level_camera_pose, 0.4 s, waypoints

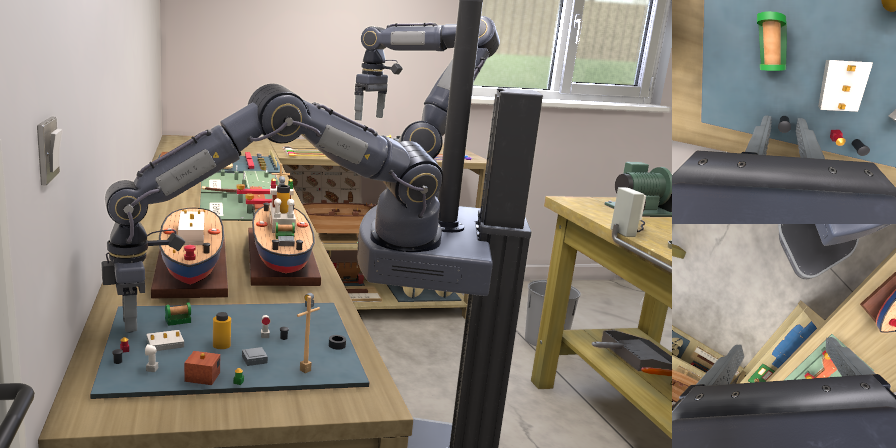R 116 238 2000, 0 100 0, -57 -1 -82, 110. L -347 532 1105, 0 100 -1, 37 -1 -93, 33. Base. Camera 563, 2 28 96, 100 -6 0
R529559750500600500443499418110 L413633526500600499537499407033 B500500500

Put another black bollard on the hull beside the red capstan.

R529560750 L413634526
